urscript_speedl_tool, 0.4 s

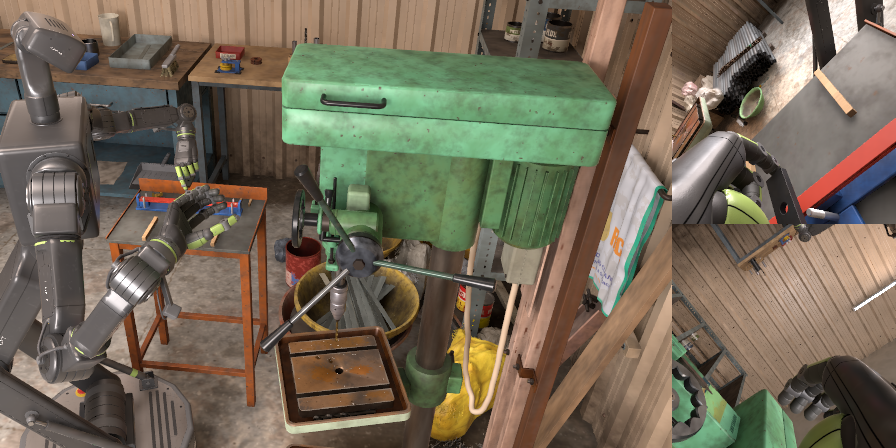R -181 626 1005, 84 -27 46, -44 12 89, 60, tips 15 9 124, 21 84 125, 4 84 125, -12 85 122, -27 87 109. L -455 1045 1867, 19 98 -2, 4 1 100, 50, tips 15 -3 125, 15 -90 126, 7 -45 63, -10 -43 56, -22 -41 51. Base. Camera 1864, 2 54 84, 100 -4 0

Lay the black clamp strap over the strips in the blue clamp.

speedl(in_tool([0.000, 0.000, 0.000, 0.00, 0.00, 0.00]), a=5) # right
rq_move(96) # right
set_thumb([0.000, 0.000, 0.000]) # right
set_index([0.000, 0.000, 0.000]) # right
set_middle([0.000, 0.000, 0.000]) # right
set_ring([0.000, 0.000, 0.000]) # right
set_little([0.000, 0.000, 0.000]) # right
speedl(in_tool([0.005, -0.006, 0.045, 0.01, 0.00, 0.03]), a=5) # left
rq_move(163) # left
set_thumb([0.000, 0.000, 0.000]) # left
set_index([0.000, 0.000, 0.000]) # left
set_middle([0.000, 0.000, 0.000]) # left
set_ring([0.000, 0.000, 0.000]) # left
set_little([0.000, 0.000, 0.000]) # left
set_base([0.000, 0.000, 0.000])
